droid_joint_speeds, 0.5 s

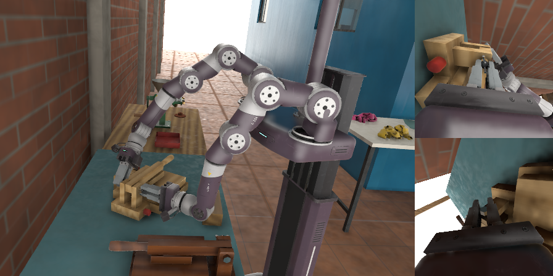R joints 7 63 52 32 -99 -39 -37, 599 -116 103, 41 58 -71, -46 -53 -71, 18. L joints -17 83 58 31 -25 -83 -90, 515 -50 103, 74 -67 -1, -3 -4 100, 15. Torso joints 873. Base. Camera 676 906 683, -34 -87 -35, -94 32 10

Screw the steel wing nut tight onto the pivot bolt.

[0.00, 0.01, 0.00, -0.01, 0.01, -0.01, -0.01, 1.00, 0.00, 0.04, 0.01, -0.08, 0.00, 0.02, -0.64, 0.88, 0.000, 0.000, 0.000, 0.000]
